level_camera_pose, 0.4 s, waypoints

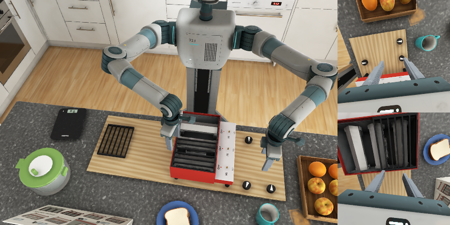R -36 1058 649, 0 100 0, -41 0 -91, 65. L 359 1071 549, 0 100 0, -19 0 -98, 72. Base. Camera 2193, -4 79 61, 100 5 0
R491765412500600500459500409065 L590768387500600500481500402072 B500500500

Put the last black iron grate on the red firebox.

R459775427500600501417500444065 L590768387501600500482500402072
